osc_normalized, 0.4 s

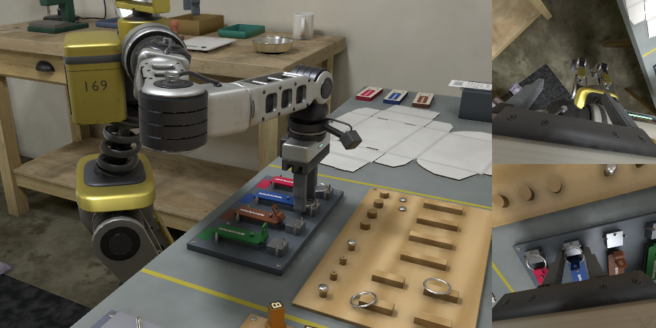R 273 -368 31, 0 -1 -100, -68 -74 0, 37. L 180 214 303, 0 0 -100, 0 -100 0, 110. Base. Camera -52 -1162 457, 24 89 -39, 96 -26 0

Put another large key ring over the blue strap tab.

[0.000, 0.000, 0.000, 0.000, 0.000, 0.000, 0.06, 0.000, 0.000, 0.000, 0.000, 0.000, 0.000, -1.00, 0.000, 0.000, 0.000]
